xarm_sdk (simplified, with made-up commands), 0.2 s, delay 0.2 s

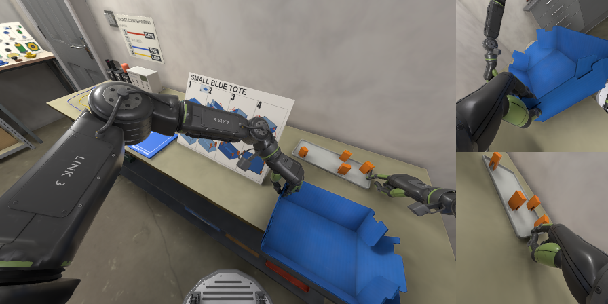R 392 -552 4, 20 -6 -98, 98 6 19, 0, tips 33 78 94, 29 109 122, 5 40 64, -10 38 59, -22 37 55. L 356 -180 75, -10 -14 -99, 52 84 -17, 0, tips 16 -30 124, 21 -45 123, 5 -45 124, -12 -46 121, -27 -48 109. Base. Head 0 46. Camera 102 -4 519, 70 0 -72, 0 -100 0
right.set_servo_cartesian([392.3, -551.9, 3.9, 168.8, 4.2, 92.6])
right.set_gripper_position(0)
right.move_thumb(32.6, 78.2, 94.2)
right.move_index(28.8, 109.0, 121.7)
right.move_middle(5.1, 40.2, 63.6)
right.move_ring(-9.6, 37.6, 58.7)
right.move_little(-22.0, 37.0, 54.5)
left.set_servo_cartesian([355.9, -180.1, 74.9, -170.1, -0.8, 148.3])
left.set_gripper_position(2)
left.move_thumb(15.9, -29.5, 123.7)
left.move_index(20.5, -44.7, 123.4)
left.move_middle(4.9, -44.9, 124.4)
left.move_ring(-12.3, -45.8, 120.6)
left.move_little(-27.1, -47.9, 108.5)
base.move(0.0, 0.0, 0.0)
head.move(0.0, 45.8)

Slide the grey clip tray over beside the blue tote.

right.set_servo_cartesian([334.3, -592.3, 2.3, 169.1, 4.1, 86.1])
right.move_thumb(32.4, 78.5, 94.4)
right.move_index(28.3, 110.5, 121.6)
right.move_middle(5.2, 40.9, 64.0)
right.move_ring(-9.6, 37.7, 59.4)
right.move_little(-22.0, 37.3, 53.9)
left.set_servo_cartesian([356.0, -180.3, 74.3, -170.0, -0.8, 148.3])
left.set_gripper_position(0)
left.move_thumb(20.8, -57.6, 112.6)
left.move_index(18.6, -24.7, 111.4)
left.move_middle(4.8, -37.8, 120.3)
left.move_ring(-11.5, -42.7, 119.3)
left.move_little(-26.9, -47.8, 108.5)
base.move(-0.1, -0.1, 0.0)
